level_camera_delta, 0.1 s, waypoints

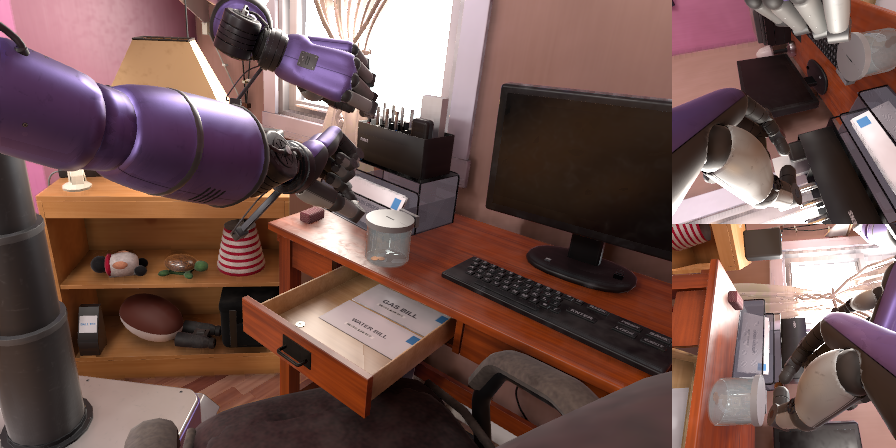R 60 367 987, 72 59 36, -22 -30 93, 0, tips 30 64 196, 31 99 198, 11 77 113, -18 74 101, -38 72 91. L 66 207 1216, 55 48 68, -78 3 62, 6, tips 29 -59 196, 36 -106 198, 5 -76 130, -17 -70 116, -37 -69 104. Camera 622, 2 39 92, 100 -4 0

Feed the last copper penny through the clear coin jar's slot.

R540500520490479488500t500503499i501496498m500500500r500499501l501500500 L500501500500500500501t500500500i500500500m500500500r500500500l500500500
